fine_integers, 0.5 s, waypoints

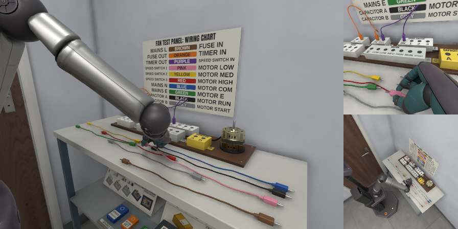R 514 -118 45, 0 68 -73, 100 -1 0, 1, tips 15 35 124, 16 57 125, 7 44 63, -10 42 56, -22 41 51. Base. Camera 107 -543 302, 77 59 -25, 60 -80 0
51446,-11785,4542,-17898,-17741,-7012,99,1515,3464,12426,1590,5694,12548,683,4433,6327,-1041,4226,5619,-2170,4092,5132,0,0,0

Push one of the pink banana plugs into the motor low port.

53254,1612,8287,-21558,-21260,-1789,7,1633,4764,12023,1791,4367,12067,675,4428,6308,-1063,4248,5577,-2109,4050,5151,7,0,2
